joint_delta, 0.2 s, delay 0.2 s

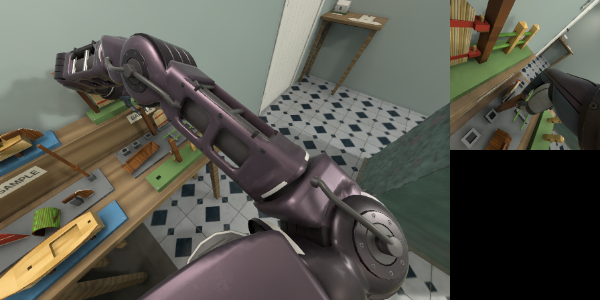R joints 111 -14 -142 43 110 -81 106, 629 0 939, 0 0 -100, 52 -86 0, 3, tips 12 27 104, 13 49 106, 6 37 57, -8 34 51, -18 33 46. Torso joints 573. Base. Camera 114 -38 1284, 50 -30 -81, -51 -86 0

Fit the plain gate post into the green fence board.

R505501503502501497499497t500507498i501493497m500500497r500501498l500501498 B500500500
